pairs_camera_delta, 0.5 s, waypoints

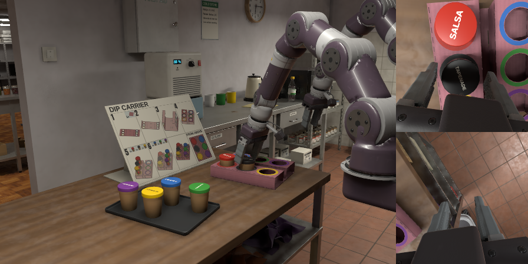R 451 -36 1416, -12 87 48, 89 -11 44, 40. L 170 87 1226, -21 87 45, 75 -16 65, 74. Base. Camera 447, -1 -97 -23

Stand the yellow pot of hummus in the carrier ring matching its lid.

R: position x=+1 y=+0 z=+0 rotation rx=+0.1 ry=+0.0 rz=+0.0 | L: position x=-46 y=-36 z=-54 rotation rx=+0.1 ry=-2.9 rz=-0.6 | base forward=+0 left=+0 turn_left=+0.0
